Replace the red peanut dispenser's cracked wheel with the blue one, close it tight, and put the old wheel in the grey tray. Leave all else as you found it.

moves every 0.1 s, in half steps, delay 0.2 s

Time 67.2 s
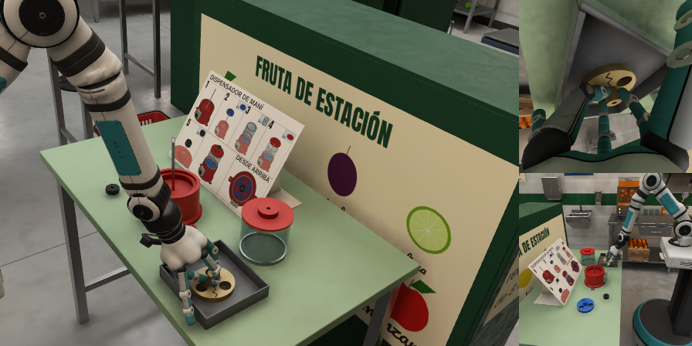C532 R488702456545589508587454516019t500500642i612464629m518521649r483517647l388464630e425552433

Rt500503496m505508500r495507500
Rt500504496m504506499r496506499
Rm504506499r496506499
R498500499m506507500r495507500
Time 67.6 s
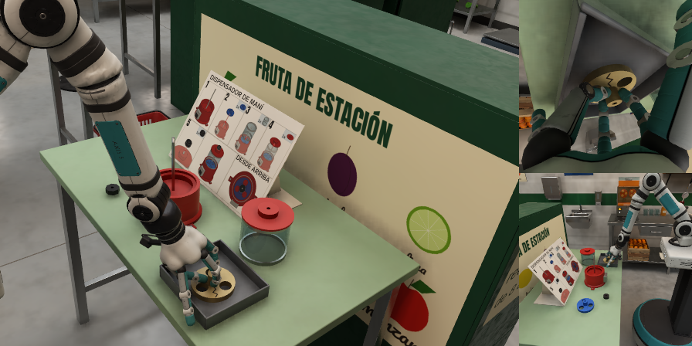C532 R488702455545589508587454516024t500502640i612464629m520524649r481520647l388464630e426552433

Rt500499501m506508501r494509501
Rm504505501r494509501
Rm501504500r497507501
Rm500502499r499505500
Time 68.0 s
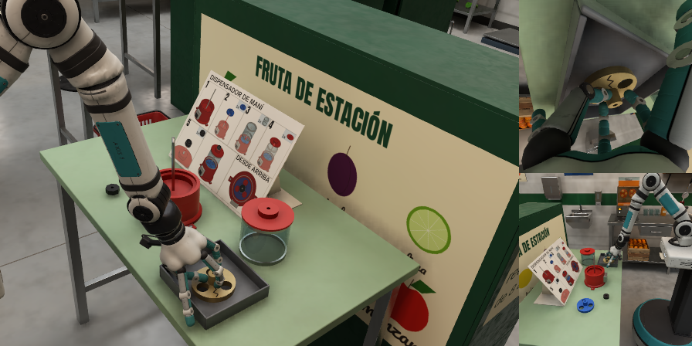C532 R488703456545589508588455516039t500503639i612464629m526532649r475529647l388464630e426552433

Rm500502498r500504499
Rm500502498
hold
Rr500501500
R499494497
R494474495502498501500
